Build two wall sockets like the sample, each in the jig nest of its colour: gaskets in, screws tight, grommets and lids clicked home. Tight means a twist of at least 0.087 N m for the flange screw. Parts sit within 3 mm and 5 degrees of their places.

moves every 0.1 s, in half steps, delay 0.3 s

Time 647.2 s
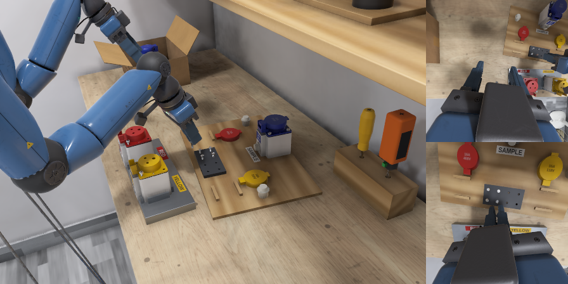C532 R473630460529593521558500419008e414592382 L438591511551585513525500403058e363595465

R414474540499456502500
R432482532502466501500
R456496520502478501500
R476502509499488502500
hold
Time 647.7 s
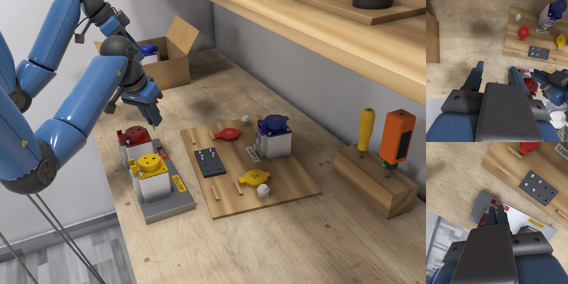C532 R448622472517594531588500452008e409592383 L438591511551585513525500403058e363595465

hold
hold
hold
hold
R498504499
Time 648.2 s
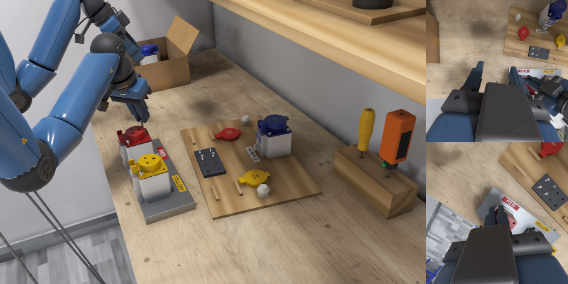C532 R441622474513594533592500462008e408592384 L438591511551585513525500403058e363595465

R497508498
R497508501
R499506502
R501504503
R502504504
R502506501
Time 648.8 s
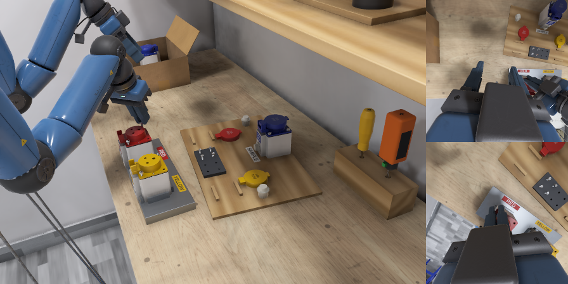C532 R441623474513594532592500461008e408592383 L438591511551585513525500403058e363595465

R500508500
R500510500
R500510500
hold
hold
